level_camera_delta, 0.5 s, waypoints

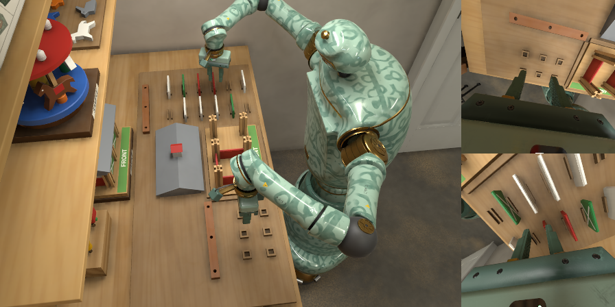R -61 1059 1166, 0 100 -1, -98 0 19, 30. L 37 988 544, -1 100 0, -11 0 99, 46. Base. Camera 1193, 0 80 60, 100 0 0

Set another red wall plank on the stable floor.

R487536568501467500500 L500500500500500500500 B500500500
